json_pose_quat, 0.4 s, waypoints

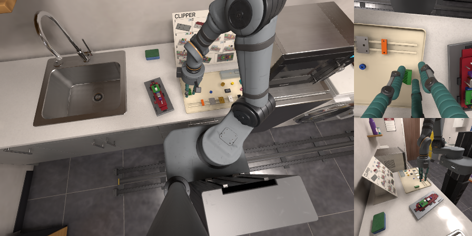R 396 30 92, 1 0 -100, -74 68 0, 33. Base. Camera -5 160 767, 36 -5 -93, -15 -99 0
{"arm": {"position": [0.396, 0.030, 0.092], "rotation": [0.004, -0.402, 0.915, 0.000], "gripper": 0.033}, "base": [0.000, 0.000, 0.000]}

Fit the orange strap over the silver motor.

{"arm": {"position": [0.361, -0.043, 0.064], "rotation": [0.003, -0.499, 0.866, 0.001]}, "base": [0.000, -0.001, 0.000]}
